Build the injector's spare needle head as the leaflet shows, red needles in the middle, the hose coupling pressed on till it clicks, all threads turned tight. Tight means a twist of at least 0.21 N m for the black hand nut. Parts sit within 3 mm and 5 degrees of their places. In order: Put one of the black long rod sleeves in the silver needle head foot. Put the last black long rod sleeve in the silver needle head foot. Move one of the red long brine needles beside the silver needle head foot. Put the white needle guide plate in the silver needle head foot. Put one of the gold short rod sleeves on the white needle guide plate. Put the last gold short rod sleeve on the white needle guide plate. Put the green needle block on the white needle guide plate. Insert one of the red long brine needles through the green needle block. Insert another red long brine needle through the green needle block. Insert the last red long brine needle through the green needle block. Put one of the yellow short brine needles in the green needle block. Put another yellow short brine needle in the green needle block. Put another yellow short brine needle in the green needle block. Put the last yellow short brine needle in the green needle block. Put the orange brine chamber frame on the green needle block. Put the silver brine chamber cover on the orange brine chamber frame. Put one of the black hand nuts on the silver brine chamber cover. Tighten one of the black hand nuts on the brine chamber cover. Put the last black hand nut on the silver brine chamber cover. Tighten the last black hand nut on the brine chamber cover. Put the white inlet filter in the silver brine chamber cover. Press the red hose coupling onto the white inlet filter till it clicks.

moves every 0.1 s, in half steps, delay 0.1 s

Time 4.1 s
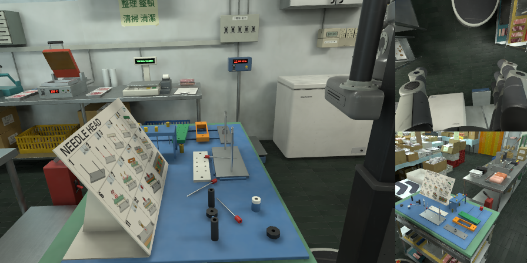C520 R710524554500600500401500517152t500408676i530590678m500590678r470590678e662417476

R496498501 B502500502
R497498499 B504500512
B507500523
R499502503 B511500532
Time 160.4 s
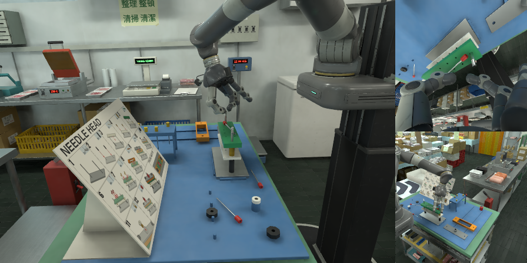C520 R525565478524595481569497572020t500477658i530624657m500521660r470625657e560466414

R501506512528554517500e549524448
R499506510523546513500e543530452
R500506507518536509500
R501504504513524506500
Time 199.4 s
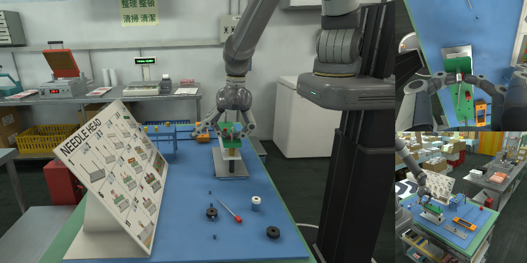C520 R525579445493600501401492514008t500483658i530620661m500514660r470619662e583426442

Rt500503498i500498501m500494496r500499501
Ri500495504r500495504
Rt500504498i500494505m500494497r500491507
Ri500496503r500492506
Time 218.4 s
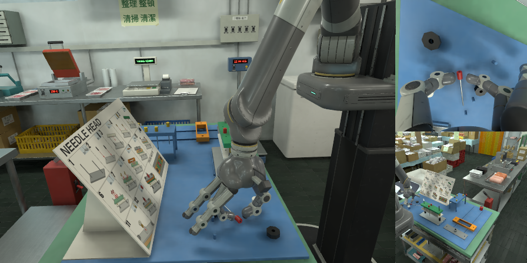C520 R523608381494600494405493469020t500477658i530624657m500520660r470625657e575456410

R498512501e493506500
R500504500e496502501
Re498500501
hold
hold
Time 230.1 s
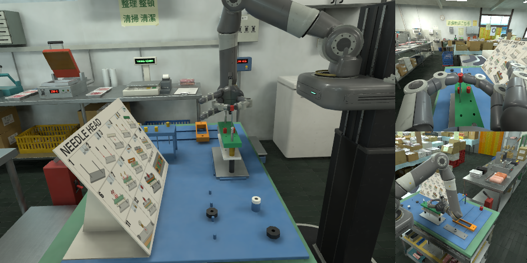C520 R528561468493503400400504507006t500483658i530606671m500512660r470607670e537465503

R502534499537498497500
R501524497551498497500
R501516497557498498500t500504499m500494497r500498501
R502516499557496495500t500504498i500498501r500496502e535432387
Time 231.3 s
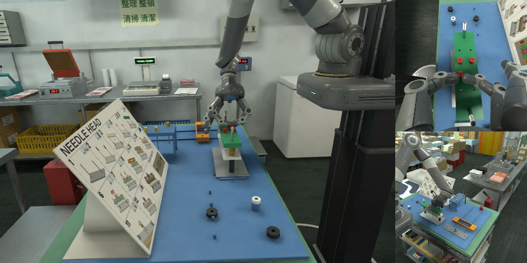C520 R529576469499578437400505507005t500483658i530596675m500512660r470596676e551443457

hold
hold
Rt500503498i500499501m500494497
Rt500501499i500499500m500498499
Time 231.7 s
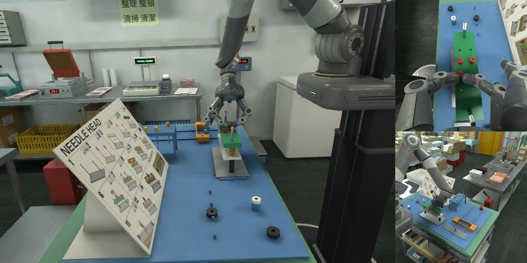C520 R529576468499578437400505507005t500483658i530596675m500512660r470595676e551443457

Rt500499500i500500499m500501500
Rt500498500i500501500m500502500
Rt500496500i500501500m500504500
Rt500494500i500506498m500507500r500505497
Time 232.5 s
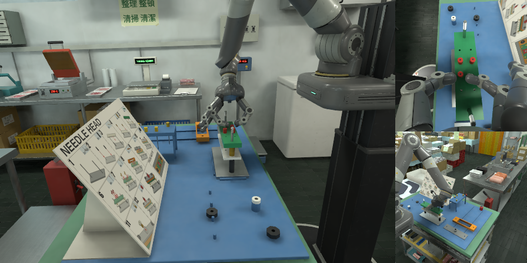C520 R529576468499578437400505507018t500478658i530611667m500519660r470612667e551443457

Ri500510492r500510492
Ri500507494r500507494
hold
Rt500501500r500502498
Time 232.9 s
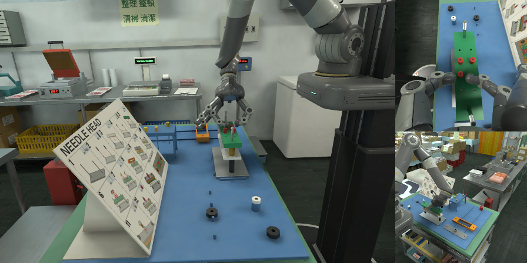C520 R529576468499578437400505507019t500478658i530623658m500520660r470623658e551443457

Ri500501499
R500492500i500501499
R496484501501500502500
R479476504504496502500
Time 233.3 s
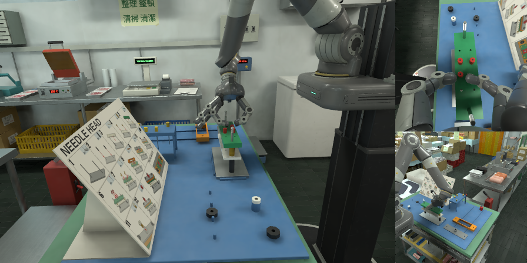C520 R529575468499578437400504507018t500478658i530624657m500520660r470624657e552443457

R457472512508490502500
R425478521516484502500
R400488526519480504500e483524475
R382496529522476504500e469542475
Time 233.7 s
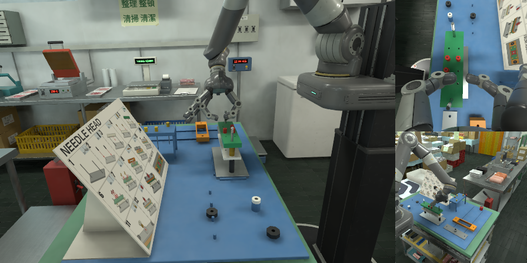C520 R516570472503583444400502498018t500478658i530624657m500520660r470624657e554441455

R374500531525474505500e463550481
R372500532525476505500e461554488
R374500534524476508500e458556495
R374500534526474509500e457560497
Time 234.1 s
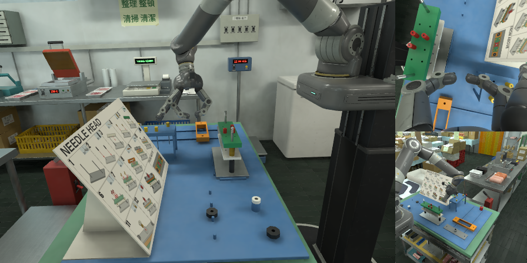C520 R489570479510592461402502480018t500478658i530624657m500520660r470624657e546452451

R372500532525474512500
R372502532523474513500
R375502536523476513500
R378502534522476514500
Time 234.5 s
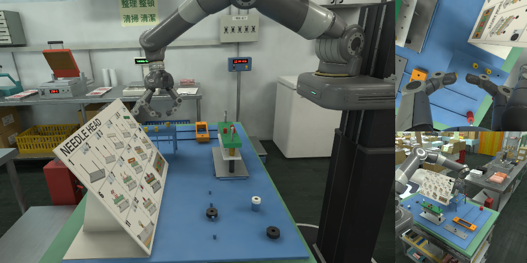C520 R461570487509598480408501460018t500478658i530624657m500520660r470624657e536466454

R384502532520476515500
R400502526519478514500
R417502524515482512500
R441500516509488511500
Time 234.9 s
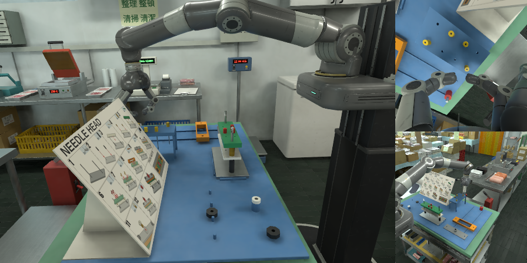C520 R438571493504600496417501445018t500478658i530624657m500520660r470624657e528482463

R465500512506494508500
R483500507503498505500
hold
hold
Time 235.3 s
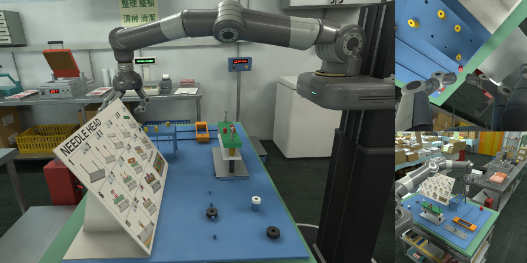C520 R431571496500600500419500441018t500478658i530624657m500520660r470624657e525489469

hold
hold
R500500500
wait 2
R500508500
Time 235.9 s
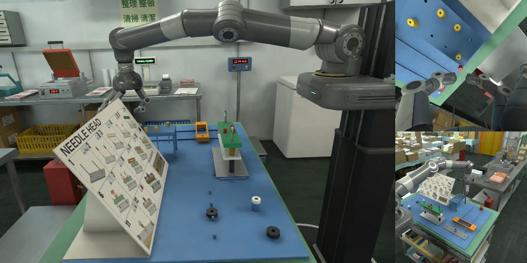C520 R431571496500600500419500441018t500478658i530624657m500520660r470624657e525489469

R500518500
R498532501
R497538499
R498536501
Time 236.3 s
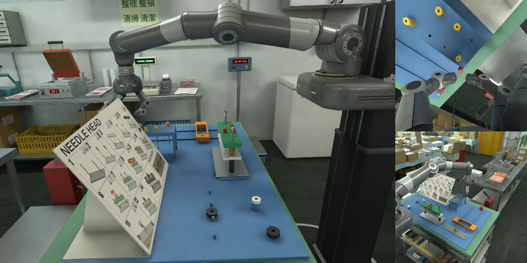C520 R431575496500600500419500441018t500478658i530624657m500520660r470624657e525491469

R500530500
R500520500
R500512500
hold
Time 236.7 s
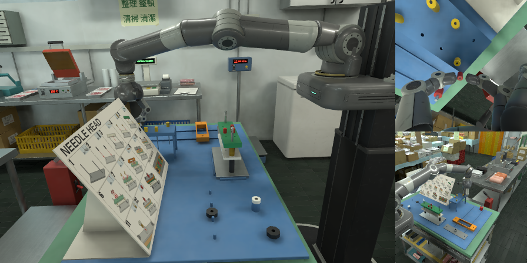C520 R430581496500600500419500441018t500478658i530624657m500520660r470624657e524495469

hold
hold
Rt500505500m500495500
hold
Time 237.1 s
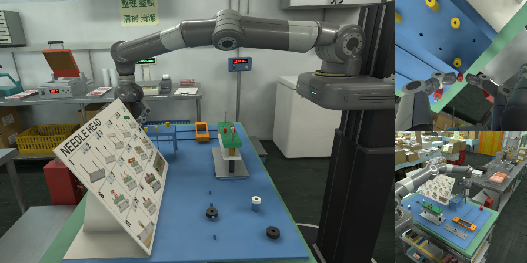C520 R430582496500600500419500441018t500479658i530624657m500519660r470624657e524495469

Rm500495500
Rt500504500m500494500
Rt500500499i500499501m500497498r500499501
Rt500501498i500495505m500495497r500493506
Ri500493506
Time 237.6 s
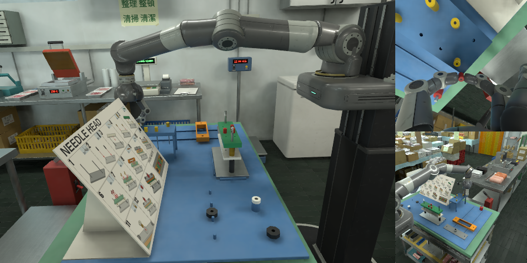C520 R430582496499600500419499441009t500482659i530624657m500515661r470624657e524495469

Rt500504498i500493506m500494497r500492506
Ri500492506m500495498r500492506
Ri500492506r500492506
Rt500503499i500492506r500492505
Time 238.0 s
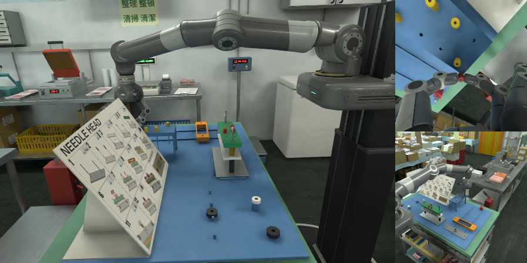C520 R430582496500600500419500441009t500482657i530616664m500514660r470615665e524495469

R500498500i500492505r500492505
R500494500i500495503r500493504
R500480500i500497502r500493504
R500460500i500496502
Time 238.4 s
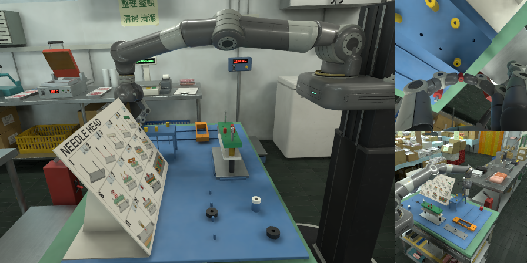C520 R430581496500600500419500441009t500483658i530607671m500514660r470605671e524495469

R502440499
R500428500
R500424500i500497501
R501422502
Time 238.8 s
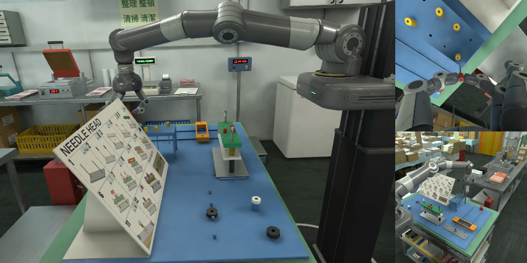C520 R430570496499600500419499441009t500483658i530603673m500514660r470601674e525489469

R511422498501498497500
R528426491
R547438483500496500500
R565454478500496500500
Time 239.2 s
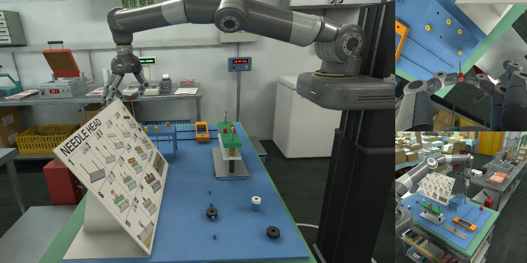C520 R433553495500600500419500441009t500483658i530600674m500514660r470601674e528479468

R574466477502496499500
R581476474502496499500
R594486471501494497500
R603492467501494497500
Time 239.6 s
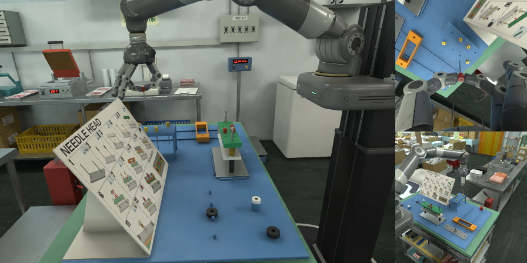C520 R448545490499600500421499438009t500483658i530600673m500514660r470601674e539462451

R614496465501494497500
R621498462503494498500
R626500459503494498500
R626500459501494497500
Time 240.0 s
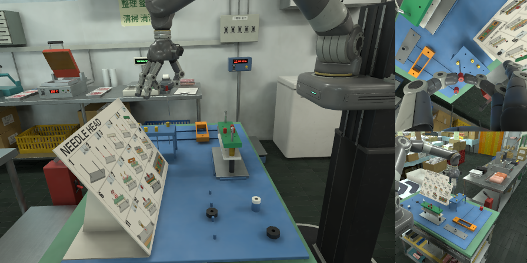C520 R473544483499600500424499435009t500483658i530600673m500514660r470601674e557448436

R626500461501492497500
R623504464502492496500
R614508465502494496500
R599512468501496497500
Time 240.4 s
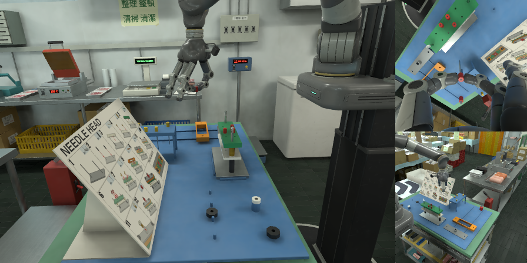C520 R500544474499600501428500431009t500483658i530600673m500514660r470601674e579436428

R580516475501496497500
R558518483501496497500m500494497
R535514488
R520510494
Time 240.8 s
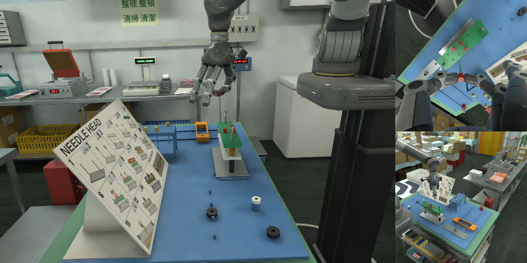C520 R519547468499600501430500428009t500483658i530600673m500514660r470601674e594431425

hold
R502500499
hold
R500500500
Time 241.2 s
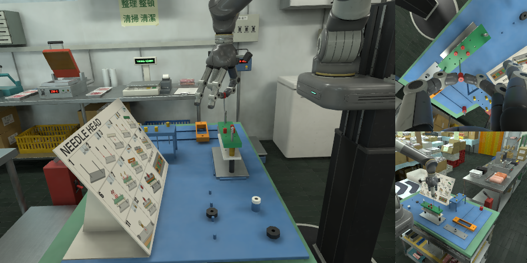C520 R521549467500600501430501428008t500483658i530600673m500514660r470601674e596431425

hold
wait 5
R500502500
R500504500499500503500
R500506500498500504500
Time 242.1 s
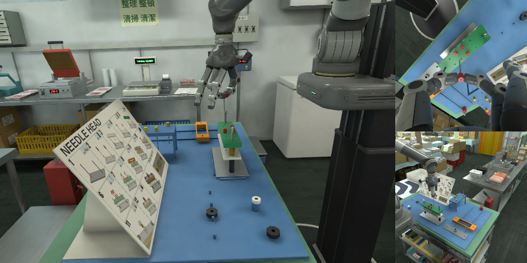C520 R521549467500600501431501428008t500483658i530600673m500514660r470601674e596431424

R501508502496500505500
R501510502496500505500
R500510500496500505500
R502508499
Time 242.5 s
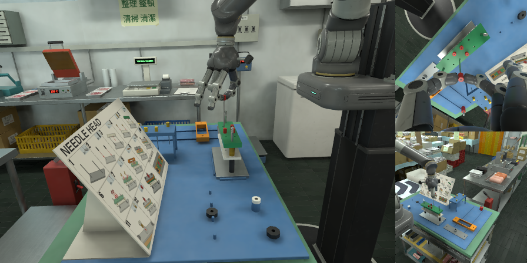C520 R521551467496600498431496428008t500483658i530600673m500514660r470601674e596430426

R500508500
R500510500
R500510500
R500508500
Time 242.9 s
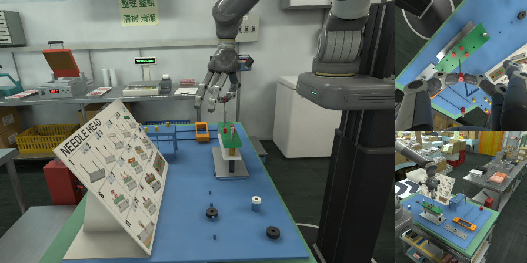C520 R521553467496600498431495428008t500483658i530600673m500514660r470601674e595430426

R500508500
R500508500
R500506500
hold
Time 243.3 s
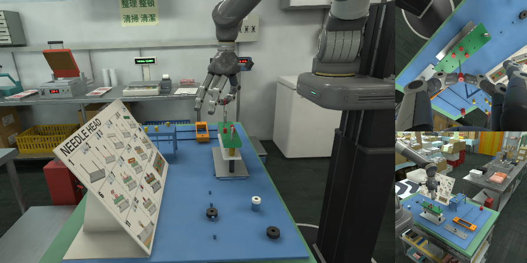C520 R521555467496600498431495428008t500483658i530600673m500514660r470601674e594431426

hold
hold
R501510502
R501520502
R498538501
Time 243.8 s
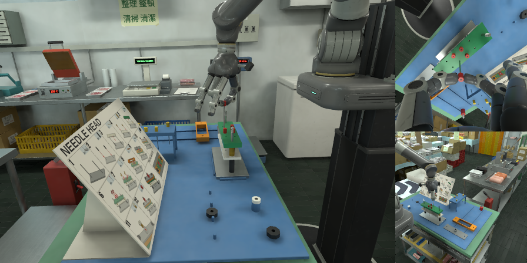C520 R521557467496600498430495428008t500483658i530600673m500514660r470601674e593431426

R500552500
R500560500
R500562500
R501556502
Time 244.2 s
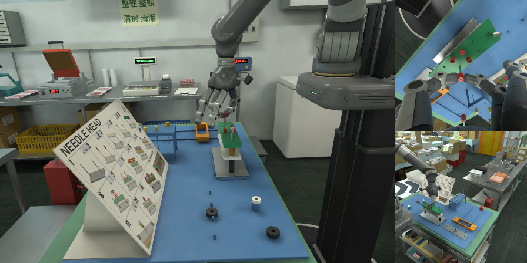C520 R521568467496600498431496428008t500483658i530600673m500514660r470601674e586435424

R501548502
R500532500
R500518500
R500508500
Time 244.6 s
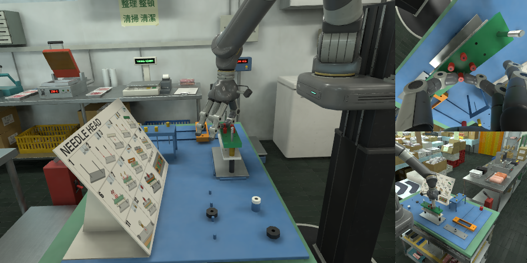C520 R521578467496600498431496428008t500483658i530600673m500514660r470601674e579440422

hold
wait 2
Rt500501500m500497498
Rt500501500m500499500
Rt500498500m500501500
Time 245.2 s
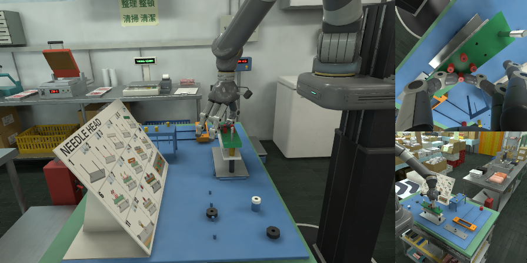C520 R521578467496600498431495428009t500483658i530600673m500514660r470601674e578440422

Rt500497500m500503500
Rt500496500m500504500
hold
Ri500510494m500503500r500510494
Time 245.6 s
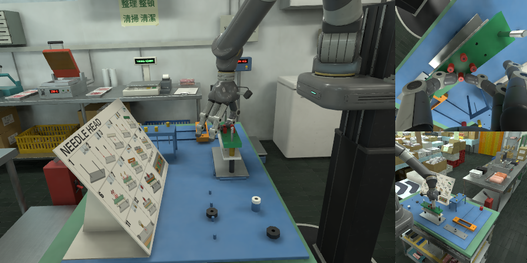C520 R521578467496600498431495428014t500480658i530600673m500517661r470601674e578440422

Ri500515491m500501499r500516490
Ri500515490r500516489
Ri500512491r500514490
Ri500510493r500509493
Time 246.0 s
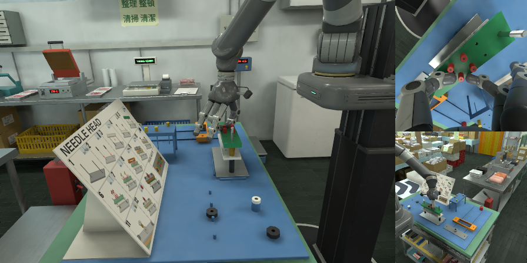C520 R521578467496600498431495428018t500478658i530613666m500519660r470614665e578440422

Rr500506495
Ri500504497
Rr500503497
R500496500i500501499
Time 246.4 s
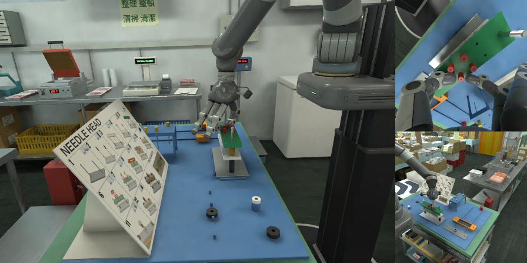C520 R521578467496600498431495428018t500478658i530624658m500519660r470622660e578440422

R500488500
R495476503500496500500r500504496
R487462506501492502500i500502498
R468456514502480503500
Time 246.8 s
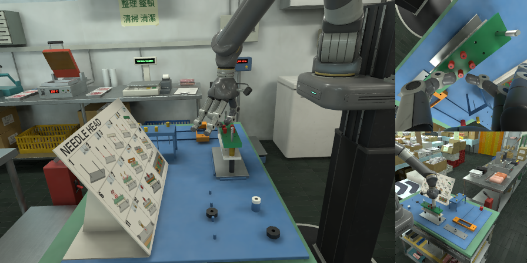C520 R521574468495600498432495427018t500478658i530623659m500519660r470622659e580439423

R446460524505464504500
R424470534507450507500
R404478540507440510500
R397486545507436510500
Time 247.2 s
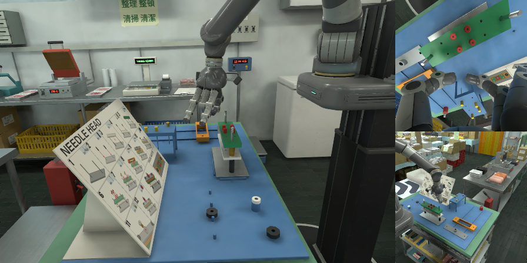C520 R507566473491600499458496409018t500478658i530623659m500519660r470622659e578437426

R395496548506434513500
R394504547503434515500
R397510547501434516500
R406516543500440514500
